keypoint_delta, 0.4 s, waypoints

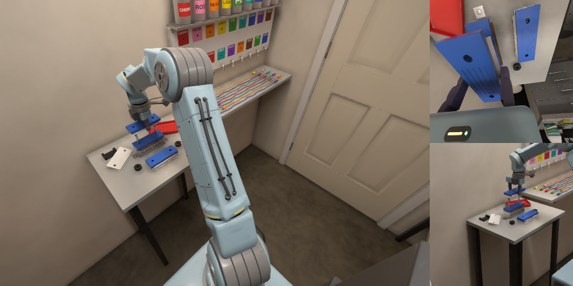R -267 493 602, 0 100 0, 70 0 -72, 57. Base. Camera 635, 0 69 72, 100 0 0

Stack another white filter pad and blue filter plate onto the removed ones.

R552535445503500497497500503 B500500500
